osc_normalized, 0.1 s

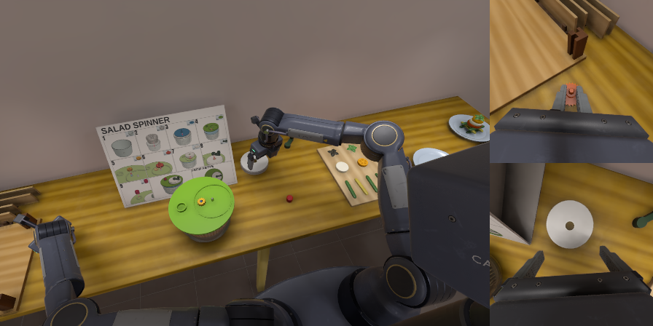R 605 -6 81, 16 5 -99, 35 -94 1, 110. L 526 776 30, 45 54 -71, 77 -64 1, 18. Base. Camera -1 212 840, 62 -15 -77, -26 -97 -2

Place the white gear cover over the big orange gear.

[0.000, 0.000, 0.000, 0.000, 0.000, 0.000, -1.00, 0.000, 0.000, 0.050, -0.002, 0.002, -0.014, 0.74, 0.000, 0.000, 0.000]
